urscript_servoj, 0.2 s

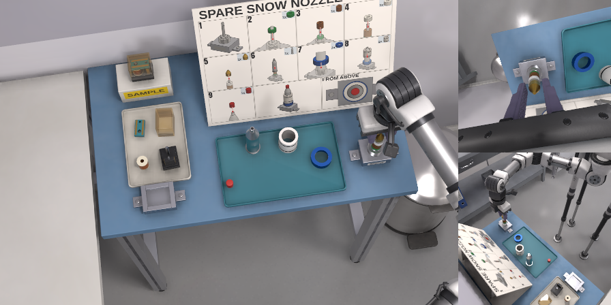R joints 75 96 -80 89 -84 100 -158, 718 -277 963, -1 1 -100, 12 99 1, 27. Torso joints 599. Camera 218 137 2465, 35 -6 -94, -28 -96 -4
servoj([1.3041, 1.6701, -1.3983, 1.5450, -1.4629, 1.7485, -2.7630])
rq_move(193)
set_torso([0.599])

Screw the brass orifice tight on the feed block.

servoj([1.3046, 1.6701, -1.3982, 1.5453, -1.4629, 1.7485, -2.7603])
rq_move(232)
